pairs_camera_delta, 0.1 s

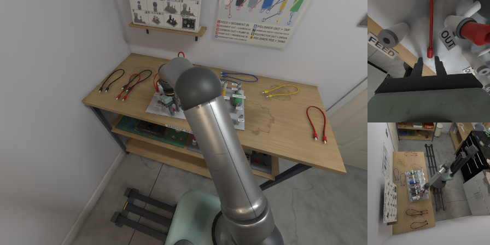R -47 -62 781, 11 68 73, 74 -54 39, 30. Base. Camera 1423, 0 -59 -80

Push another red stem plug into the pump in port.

position x=-2 y=-2 z=+2 rotation rx=-5.0 ry=+5.4 rz=-0.3 | base forward=+0 left=+0 turn_left=+0.0
